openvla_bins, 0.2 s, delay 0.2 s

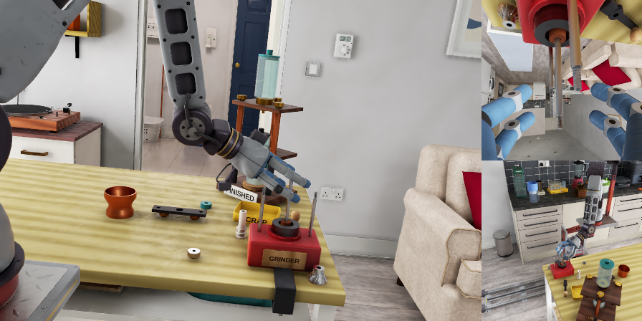R 107 47 918, 79 49 36, -25 -29 92, 67, tips 19 -42 146, 18 42 146, -18 42 146, -18 -42 146. Base. Camera 454, 10 -96 -26

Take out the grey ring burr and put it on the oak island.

127 143 132 127 150 128 137 128 128 128 128 128 128 128 128 128 128 128 128 128 128 128
